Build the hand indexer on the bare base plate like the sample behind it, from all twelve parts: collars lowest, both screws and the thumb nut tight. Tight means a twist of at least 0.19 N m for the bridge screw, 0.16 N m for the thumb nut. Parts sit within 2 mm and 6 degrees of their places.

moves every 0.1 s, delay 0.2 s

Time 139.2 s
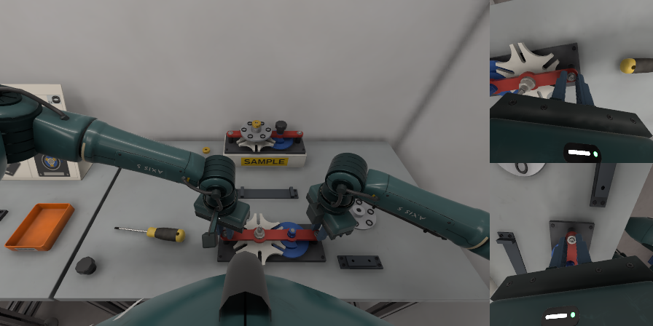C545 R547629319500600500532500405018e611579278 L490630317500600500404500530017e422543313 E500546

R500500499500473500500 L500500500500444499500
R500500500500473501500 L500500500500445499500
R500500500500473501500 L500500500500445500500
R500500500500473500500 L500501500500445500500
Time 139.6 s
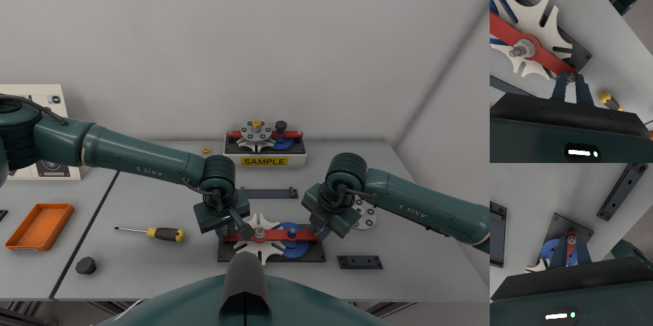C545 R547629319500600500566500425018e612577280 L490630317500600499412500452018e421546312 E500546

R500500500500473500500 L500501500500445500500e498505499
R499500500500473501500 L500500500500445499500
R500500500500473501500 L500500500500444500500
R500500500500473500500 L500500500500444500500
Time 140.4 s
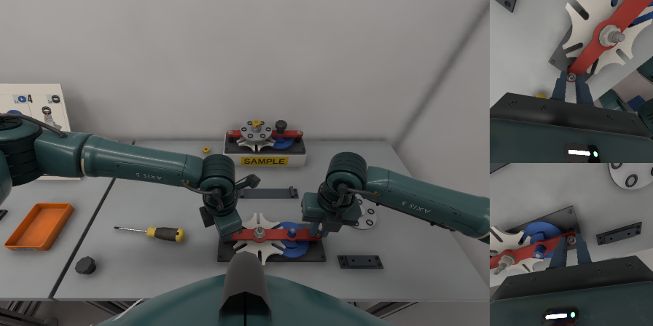C545 R547629319500600499600500494018e613573281 L491630317500600499549499413018e419553311 E500546

R500500500500473500500 L500501500500445499500
R500500500500473501500 L500500500500445500500
R501500500500473501500 L500500499500445500500
R500500500500473500500 L500500500500444500500
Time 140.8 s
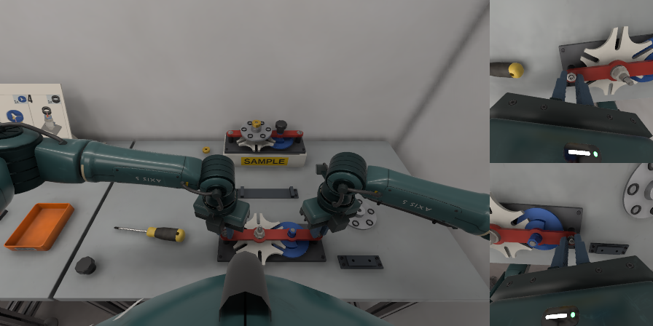C545 R547629319500600500595500533014e613572282 L491630317500600500597500474017e418556309 E500546

R500500500501473500500 L500501500500444499500
R500501500500474500500 L500501500500447499500
R500501500500483500500 L500500500500464500500
R500501500500493500500
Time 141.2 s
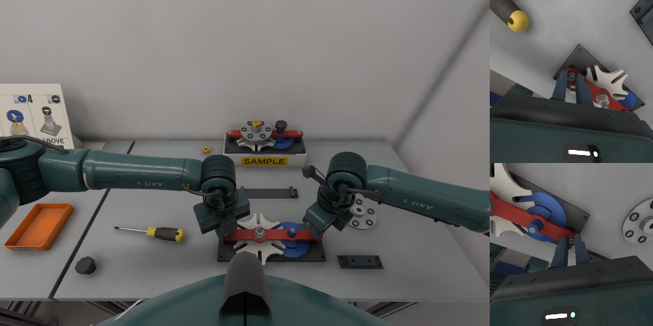C545 R547629319500600500575500566014e614570283 L491630317500600500586500551017e417561308 E500546

L500499499500497500500
R500501500
hold
R500501500500500500486 L499500500500500500490
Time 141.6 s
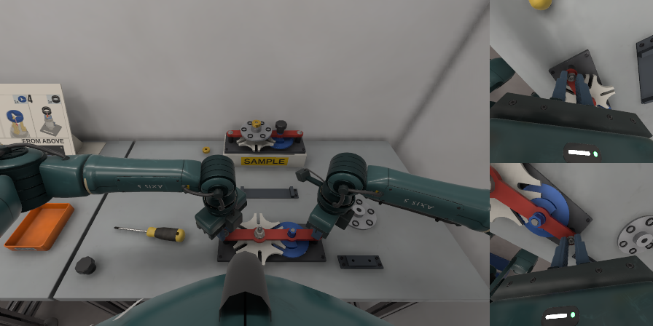C545 R547629319500600500564500577014e614569283 L491630317500600500566500575017e417563307 E500546

hold
hold
L500502500499501501491
hold
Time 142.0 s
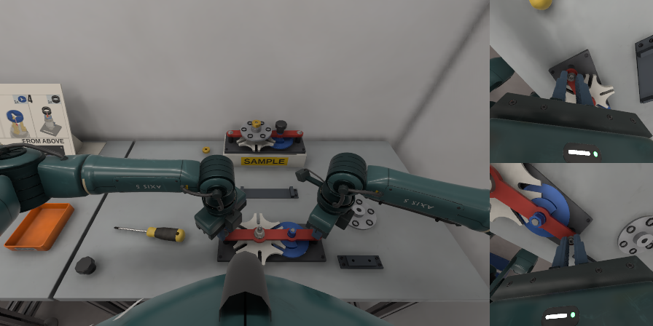C545 R547629319500600500563500577010e614569283 L491629317501600500566499575009e417563307 E500546

hold
R500501501500503500500 L500502500500502500500
R500501501500519500500e500500500 L500502500500520500500e500494502
R500501501500538500500 L500502500500541500500
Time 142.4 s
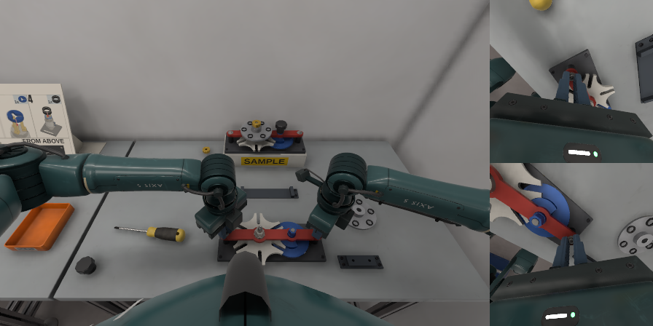C545 R547629319500600500563500577009e614569283 L491629317500600500566500575009e417563307 E500546

R500501501500548500500 L500502500500552500500
R500501501500551499500 L500502500500556500500
R500501500500551499500 L500502500500556501500
R500501500500552499500 L500502500500556501500e503487505
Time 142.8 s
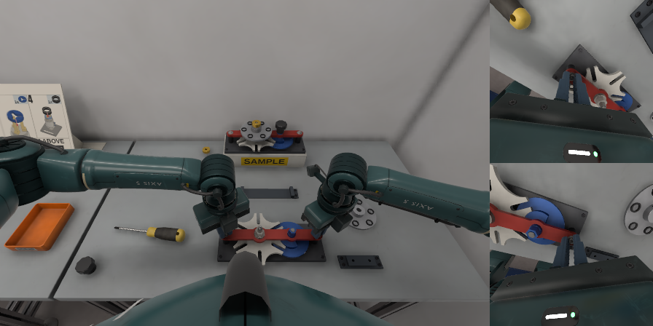C545 R547629319500600500590500543009e614571283 L491629317500600500593500537009e417560308 E500546

R500501500500552500500 L500502500500556501500
R500501500500551500500 L500502500500556500500
R499501501500551499500 L500502500500556500500
R499501501500551499500 L500502500500557501500
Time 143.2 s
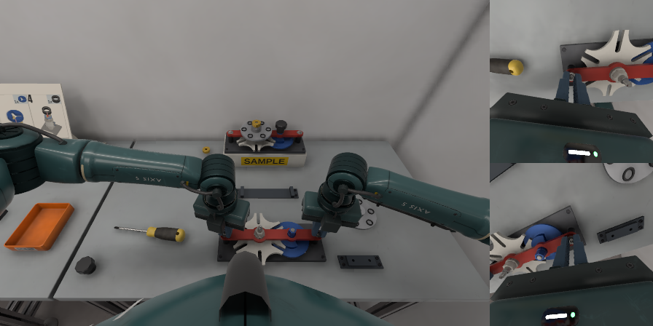C545 R547629319500600500596500471009e613574281 L491629317500600500592500460009e418555310 E500546

R499501501500551500500 L500502500500557501500
R499501501500551500500e497508496 L500502500499556501500
R499501501500551500500 L500502500499556500500
R499501501500549500500 L500502500500556500500
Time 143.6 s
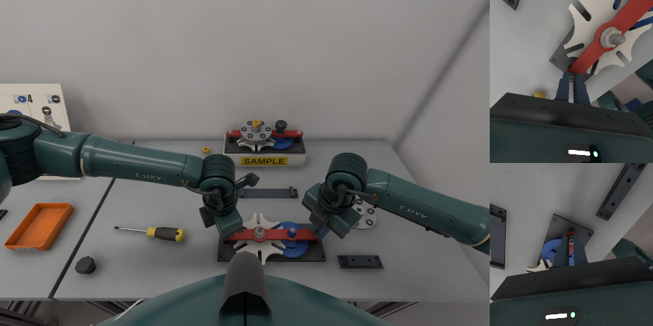C545 R548629319500600500553500415010e611579279 L491629317500600500535500406009e419552311 E500546

R499501501500533500500 L500502500500556500500e505489503
R499501501500514500500 L500502500500556501500
L500502500500556501500
L500502501500556500500
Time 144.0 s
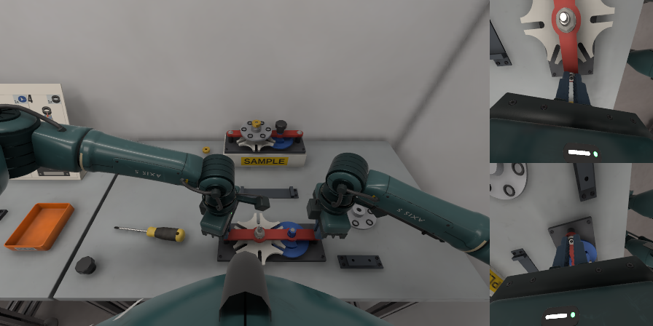C545 R548629319500600500492500400010e610582277 L491629317500600500459500409009e420548312 E500546

L500502501500557500500
L500502501500557501500
L500502501500556501500
L501502501500556501500
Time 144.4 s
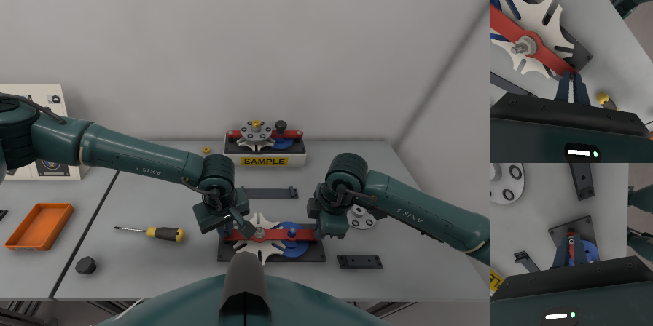C545 R548629319500600500489500401010e610582277 L490630317500600500406500465009e421545313 E500546

L501502501500556501500
L501502501500556500500
L501502501500556500500
L501502501500554500500e506492502
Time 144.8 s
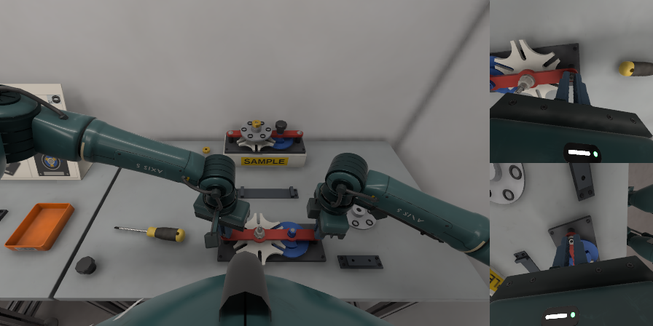C545 R548629319500600500489500401010e610582277 L490630317500600500410500543009e423542313 E500546

L501502501500537500500
hold
hold
hold
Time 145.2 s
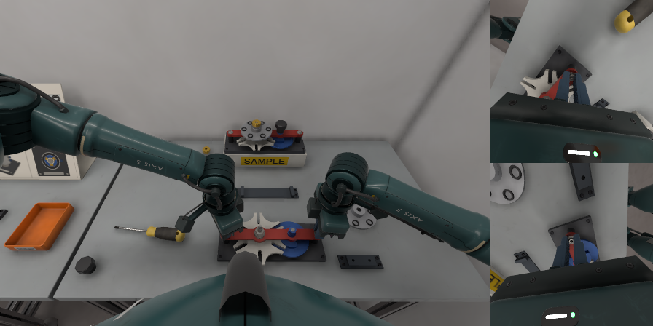C545 R548629319500600500489500401010e610582277 L490629317500600499458501591009e424539314 E500546

R500500500500500500500 L500500500500500500500
hold
hold
hold
R500500501500500500510 L500500501500500500510
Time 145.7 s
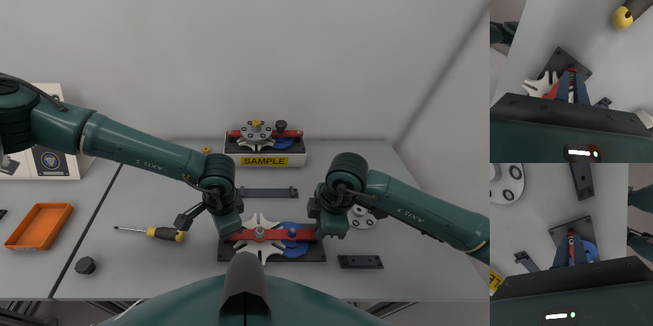C545 R548628319500600500489500401010e610582277 L490629316500600499460501592009e424539313 E500546

R500500501500500500508 L500500501500500500508
hold
hold
R500500500500497500500 L500500500500494500500
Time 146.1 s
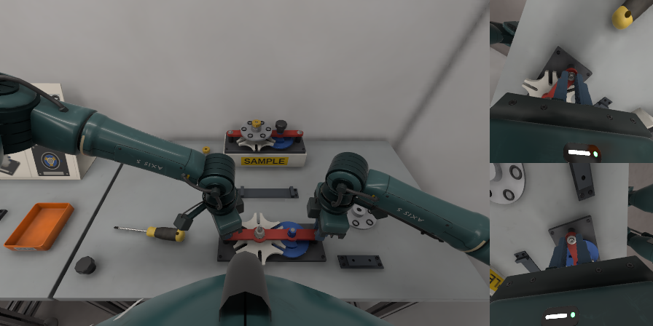C545 R548629319500600500489500401018e610582277 L490629317500600499460501592017e424539314 E500546

R499500500500487501500 L500501500501474500500
R499500500500477501500 L501501500501455500500
R499500500500473500500 L501500500500447499500
R500500500500473500500 L500499500500446499500
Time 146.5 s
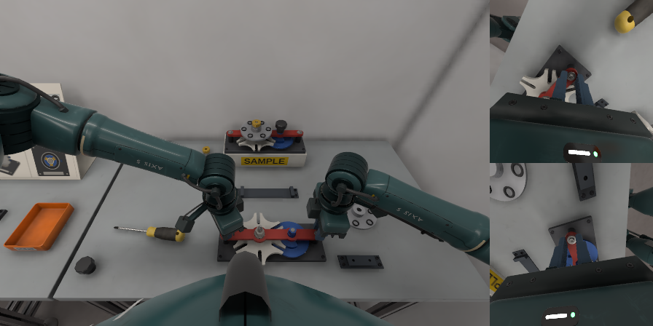C545 R547629319500600500497500400018e610582277 L490629317500600500447500585017e424539314 E500546

R500500500500473500500 L499499500500444499500
R500500500500473501500 L500500500500444499500e498505499
R500500500500473501500 L501501499500445499500
R500500500500473500500 L500500500500445500500
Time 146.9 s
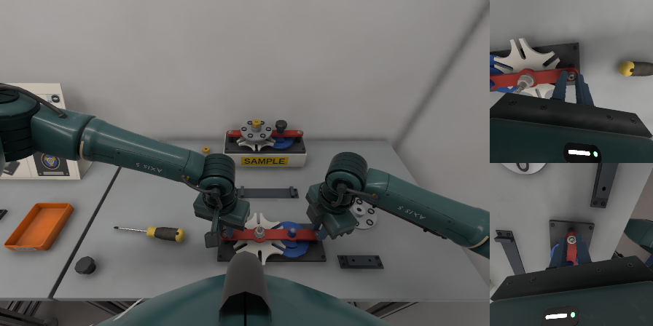C545 R547629319500600500535500406018e611579279 L490629317500600500403500523017e422542313 E500546

R500499500500473500500 L500500500500445500500
R500500500500473501500 L500500500500445499500
R500500500500473501500 L500501499500445499500e496507498
R500500501500473500500 L500500500500444499500
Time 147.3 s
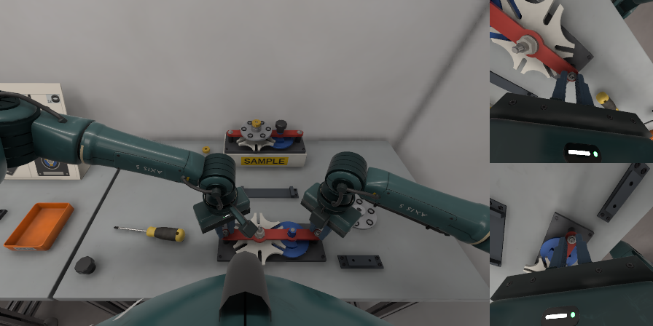C545 R547628319500600500568500427018e612577280 L491629317500600500415500447017e422545313 E500546

R500500500500473500500 L500500500500444500500
R500501500500473500500 L500500500500445500500e499506499
R500500500500473501500 L500500500500445499500
R500500500500472501500 L500500500500445499500
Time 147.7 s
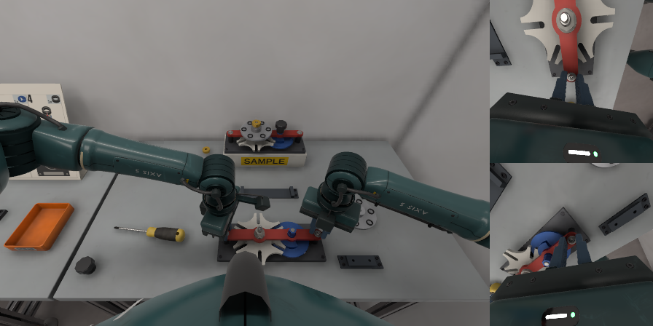C545 R547629319500600499591500458018e612575281 L491629317500600500478500402017e420549312 E500546

R500499500500473501500 L499500500500445500500
R500500500500473500500 L500501500500445500500
R500500500500473500500 L500501500500444500500e498507498
R500500500500473500496 L500500500500445500496
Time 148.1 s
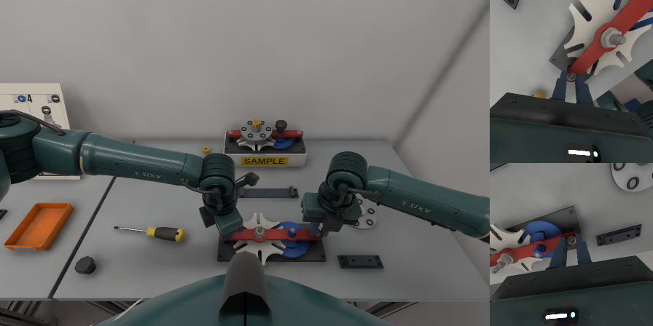C545 R547628319500600500600500496018e613573281 L491629317500600500554500416017e419552311 E500546

R500500500500473501500 L500500500500444500500
R500500500500473501500 L500500499500444500500
R500500500500473500500 L500500500501445499500
R500500500500473500500 L500500500501445500500
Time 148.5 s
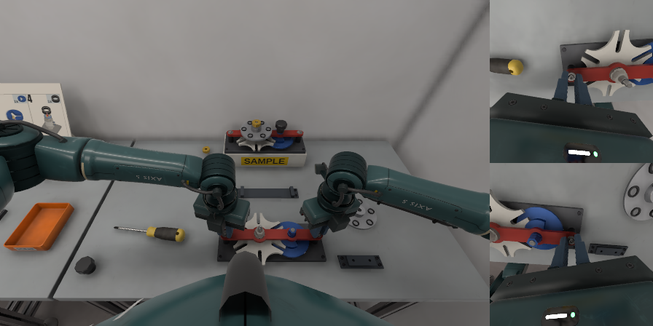C545 R547628319500600500594500535014e613571282 L491629317500600499598500480013e418555310 E500546

R500501500500473501500 L500501500500445500500e499509497
R501501500500476501500 L500501500500452500500
R501501500500486500500 L500501500500471500500
R500501500500495500500 L500501500500489500500
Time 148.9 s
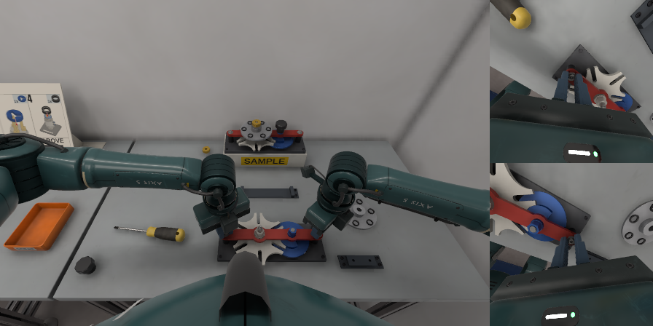C545 R547628319500600500573501568014e614570283 L491629317500600500584500555013e418560308 E500546

hold
hold
R500501500500500500486 L500501500500501500487
hold
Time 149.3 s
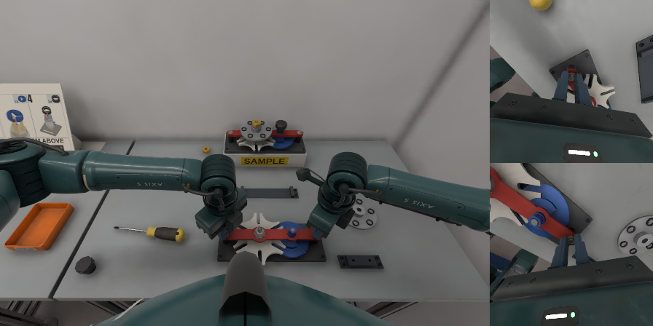C545 R547629319500600500564501577014e614569283 L491629317500600500566500575013e417561308 E500546

hold
hold
R500501501500501500500
R500501501500515500500 L500501500500516500500
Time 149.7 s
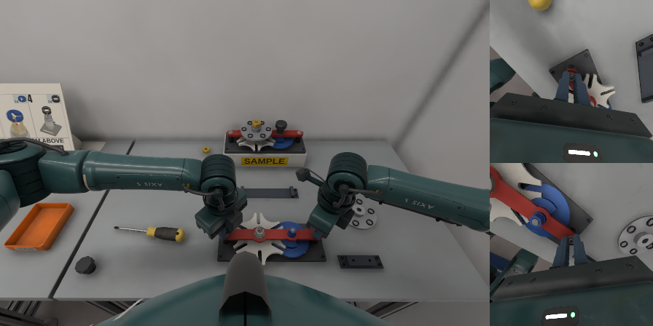C545 R547629319500600500564501577010e614569283 L491629317500600500567500574009e417561308 E500546

R500501501500535499500 L500501500500537500500
R500501501500548499500e499505498 L500501500500551500500
R500501501500551499500 L500501500499555500500
R500501501500551499500 L500501500500556501500
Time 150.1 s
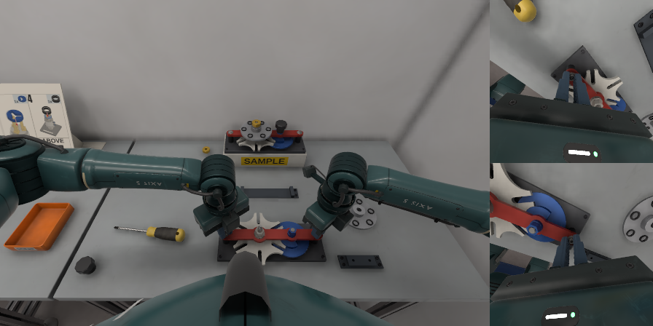C545 R547629319500600499584500554010e614570283 L491629317500600500587500549009e417560308 E500546

R500501500500551499500 L500501500500556501500e503489504
R500501500501551499500 L500501500500555500500
R500501500501552499500 L500501500500555500500
R499501501500551500500 L500501500500555500500
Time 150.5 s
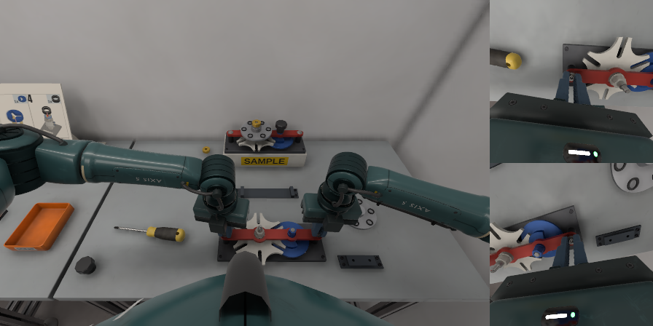C545 R547629319500600499599500484010e613573282 L491630317500600500596500471009e418556310 E500546

R499501501500551500500 L500501500500556501500e504488504
R499501501500551500500 L500501500500556501500
R499501501500551500500 L500501500500555501500
R499502501500551500500 L501501500500556500500
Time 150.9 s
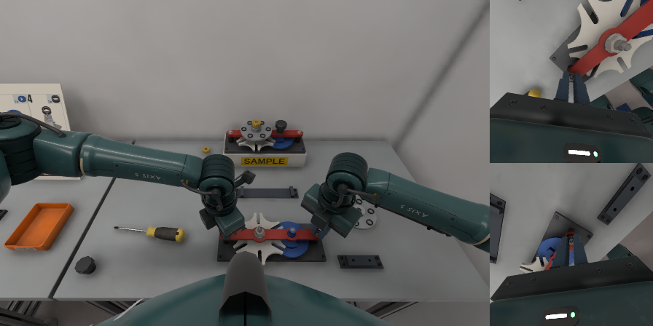C545 R548629319500600500563500422010e612577280 L490629317500600500547500412009e419552311 E500546

R499502501500551499500 L501501500500556500500
R499502501500536499500 L501501500500555500500
R499501501500517500500 L501501500500555501500
L501501500500556501500e506490503
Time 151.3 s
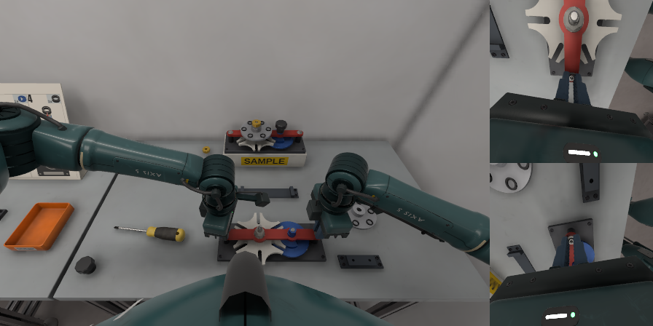C545 R548629319500600500497500400010e610582277 L491630317500600500470500405009e420548312 E500546

L500501500500556500500
L500501501500556500500
L500501502500555501500
L500501502500555501500
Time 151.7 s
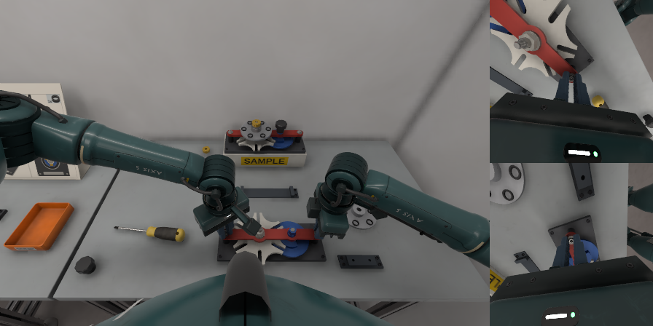C545 R547629319500600499489500401010e610583277 L491630316500600500411500454010e422544313 E500546

L500501502500556500500
L501501501500556500500
L501501501500556500500
L501501501500556500500e506491502
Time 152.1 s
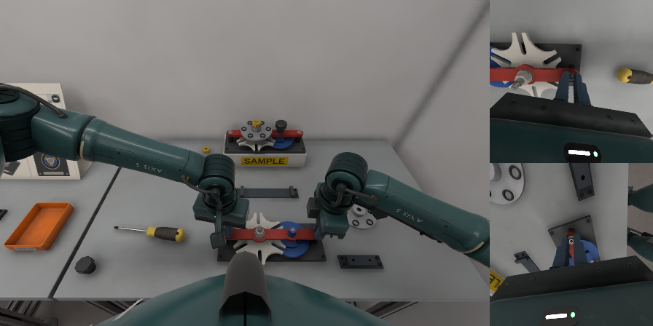C545 R548629319500600499489499401010e610583277 L490630317500600499405500531010e423542313 E500546

L501501500500555500500
L500501500501540501500
L500501500501519500500
hold
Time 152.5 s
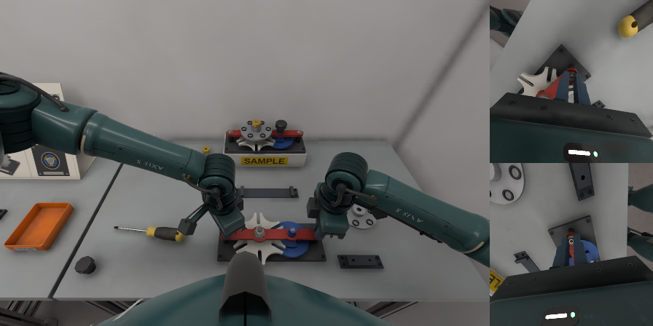C545 R547629319500600499489499401010e610583277 L491630317500600499454501589010e424539314 E500546

hold
R499501501500500500510 L500501500499499500510
R499500501500500500508 L500501500499499500508
hold
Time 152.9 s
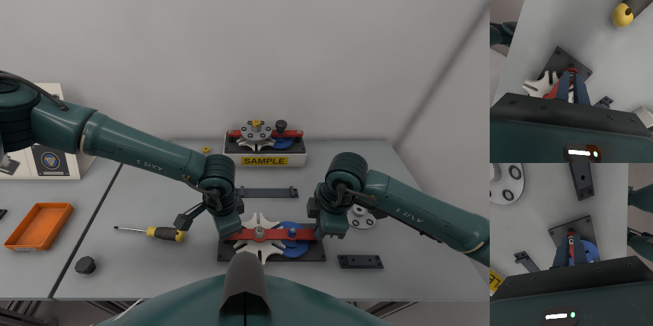C545 R548629319500600499489499401010e610583277 L491630317500600500462500592009e425538314 E500546

R500499501 L499499500
R503490502 L497489501
R507481505501498500538 L493479501500498500540
R514485509502488498500 L490481501500487500500
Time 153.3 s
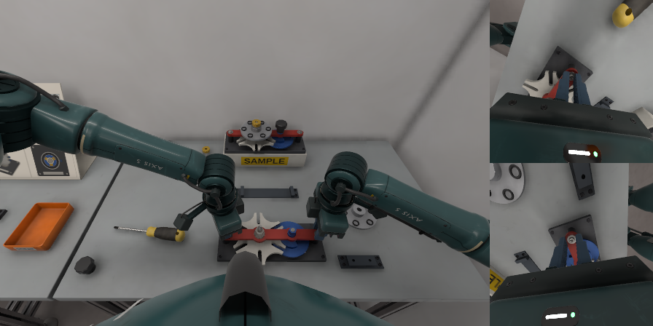C545 R547628319500600499489499401018e609583277 L490629316500600499461501592011e424538314 E500546

R522495513503476495500 L487491501499475499500
R530503517504469493500 L484498502499468499500
R535505521505466493500 L480501503499465499500
R537506522504465493500 L477502503499464499500
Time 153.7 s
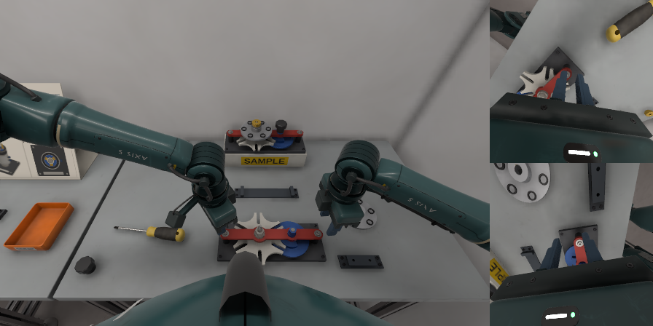C545 R554623323504600503511503401045e612578278 L486623317501600499441501581017e419535312 E500546

R537506523505465492500e516481492 L476502502499464498500
R537506523505465492500 L476502502499463498500
R536506522505465492500 L477502503499464499500e478499488
R533506520505464492500 L477502503499464499500
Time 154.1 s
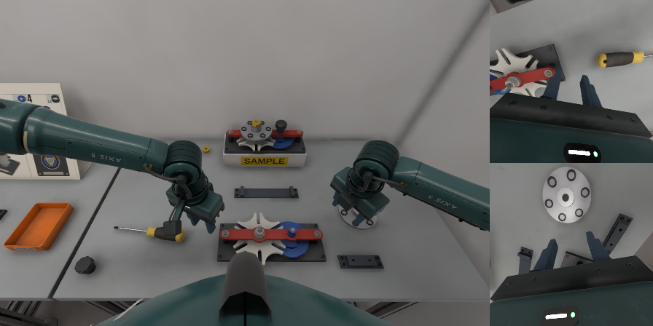C545 R570626332512598514558505419056e619571275 L477624318503600499409504541040e409536308 E500546

R529506519505465493500 L477502503499464499500
R520511513503477495500 L476503502498464499500
R512514508 L477501503497464499500
R506513503500498500500 L476501503497464499500
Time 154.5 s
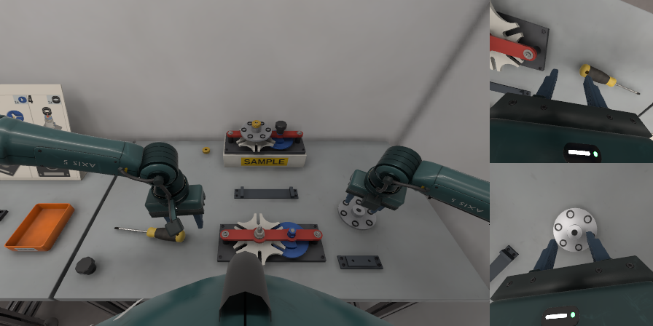C545 R583629341512596526590501456056e624566270 L467625320505600499401505490049e400537302 E500546

R503507502 L477502503497464499500e482501485
L477502502497464499500e483501485
L477502502497464499500e483501484
L476502502497464499500e483502483
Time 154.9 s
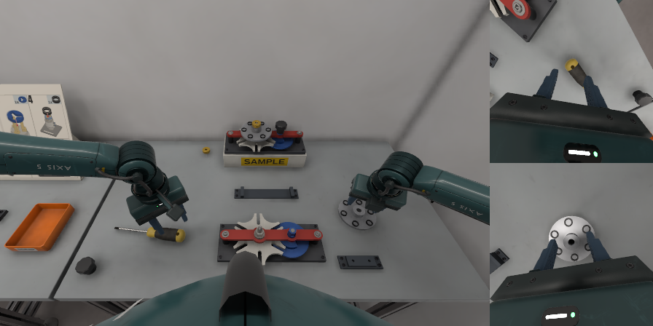C545 R585634342512596527591500459056e625566269 L458626321507600498419504441049e392539296 E500546

L477501503497464499500e485501484
L480502503497464499500e488501486
L485504502498467499500e492503489
L488510501498478500500e495503494
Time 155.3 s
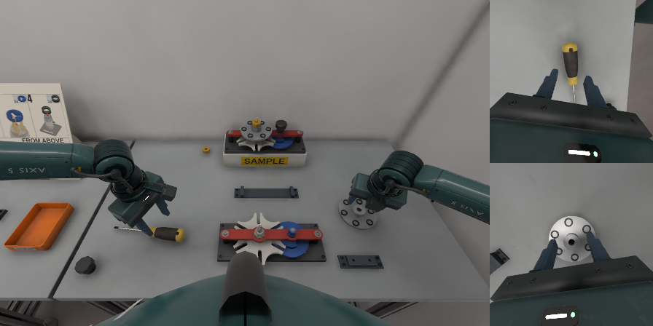C545 R585633342512596527591500459056e625566269 L448626322509600498460502408049e386539289 E500546

L490514501499491500500e498506497
L494512501500498500500e499504499
L497507501
hold
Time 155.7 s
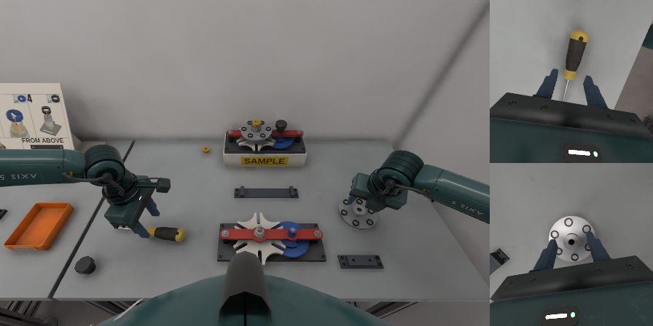C545 R585633342512596527591500459056e625566269 L443630323510599498485499401049e383540286 E500546

hold
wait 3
L501509499500501500500
L501518499500502501500
L501521499
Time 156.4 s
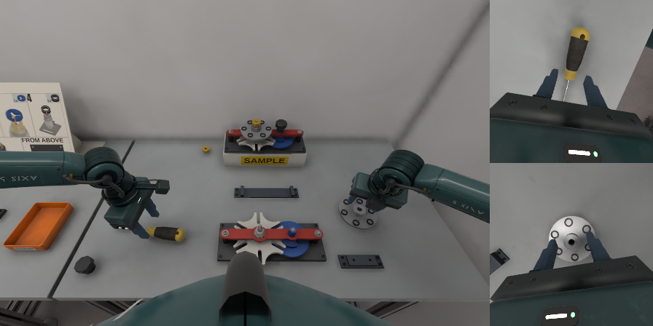C545 R585632342512596527591500459056e625566269 L443631323510599498485500401049e383540286 E500546

L501518500
L500514500
L500510500
hold
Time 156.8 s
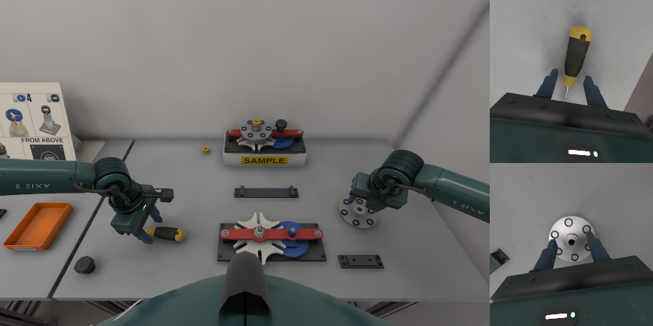C545 R585632342512596527591500459056e625566269 L443638322509600498483500401049e385543288 E500546

hold
hold
L499500501500500500460
L499500501500500500460
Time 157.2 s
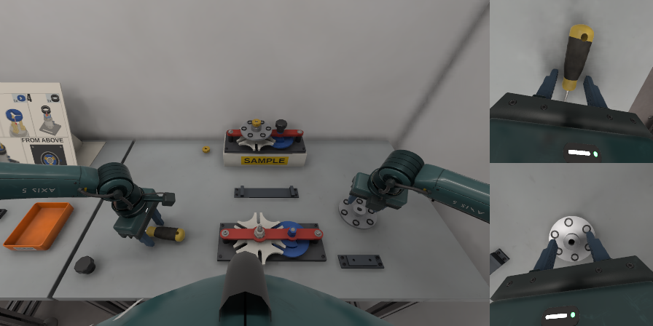C545 R585632342512596527591500459056e625566269 L444641322510600498484500401049e386545289 E500546

L500500500500500500460
L500500500500500500461
L500500500
hold
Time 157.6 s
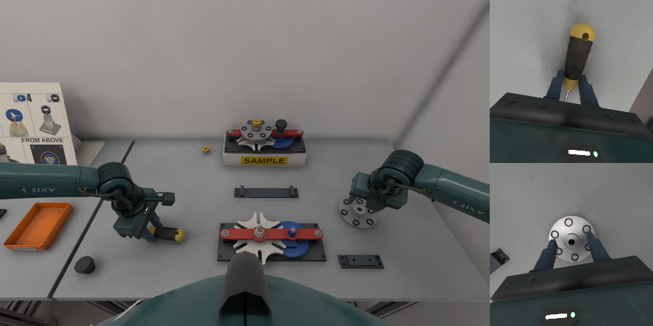C545 R585632342512596527591500459056e625566269 L443641323510600498483500401028e386545289 E500546

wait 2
R499488500 L500489500
R497476499500499500494 L502478500500500499500
R491470499500493499500 L510468501499499494500
R485471498500485499500 L519465500498499488500
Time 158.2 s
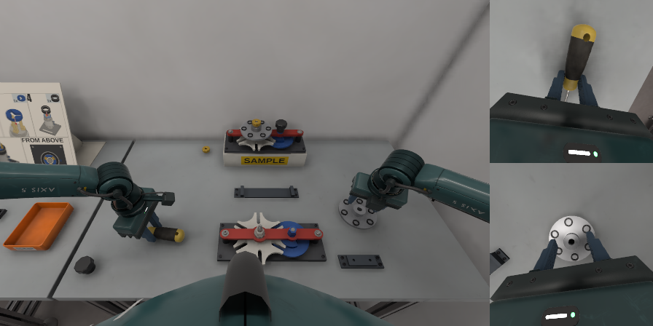C545 R585631342512596527591500459056e625565269 L443639322509600498483500401027e385544288 E500546

R480473498500475498500 L530463502497498480500
R476476497500468498500e502488503 L539462502496498475500
R472477496499464498500 L543461502496498473500
R470476496499463498500 L543461503496498472500
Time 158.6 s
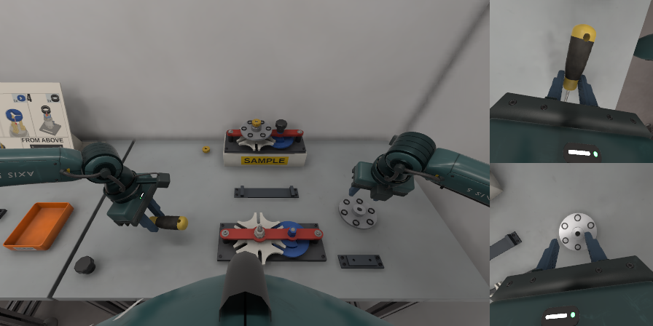C545 R580619341508595529598499478050e626562269 L451625323525597496485500401027e382541284 E500546

R468475495499463497500 L542461503495497472500
R469474495500464497500 L542461504496497472500
R469474495499464498500 L541461503496498473500
R469475495499463498500 L539462502496498474500e503510503
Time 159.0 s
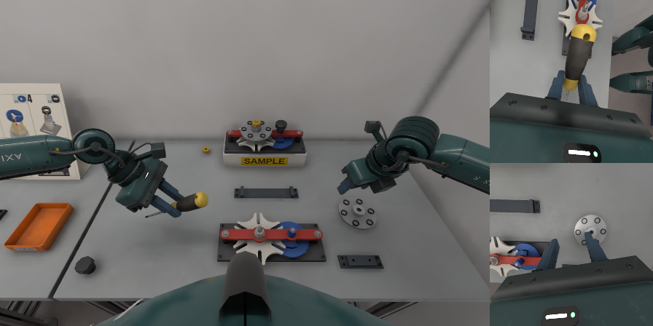C545 R567609340496596529595494530050e626559273 L468609324560579491488498401027e380543282 E500546

R470475495499463498500 L530469502497498479500
R470475494499463498500 L521478502498498485500
R470475493499463498500 L511488501499499491500
R470475494500464498500 L505494500499500496500
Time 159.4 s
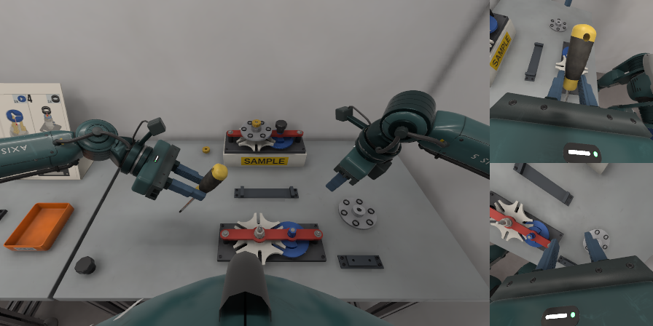C545 R555599337486596524567492574050e622557279 L484594325584553490490496401027e381547283 E500546

R470476495504464499500 L502498500
R469477496508465501500
R469478495511465502500
R469477495511465503500
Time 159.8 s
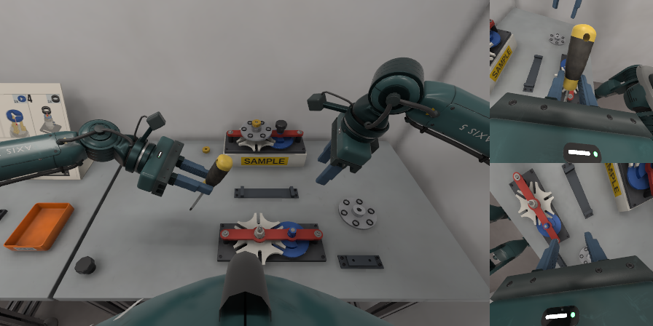C545 R542588335479596516520489597050e616554288 L487591325588546490491495401027e382549283 E500546

R469477495511465503500
R469478496511465503500
R469478495510465503500e486493514
R470478495510465503500
